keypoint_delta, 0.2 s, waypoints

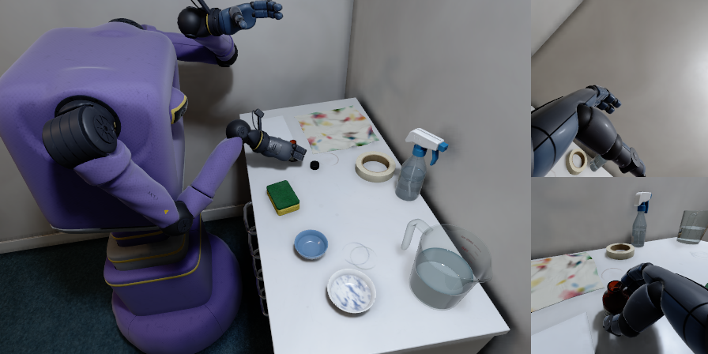R 32 663 805, 35 77 53, 83 1 -56, 37, tips 17 14 106, 26 67 107, 7 67 107. L -33 262 816, 60 -2 -80, -80 4 -60, 83, tips 17 11 104, 26 -92 107, 7 -92 107. Camera 692, -5 69 72, 100 8 0

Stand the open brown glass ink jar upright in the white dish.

R500500500516500489484500511t502528493i500482495m500490498 L500500500500500500500500500
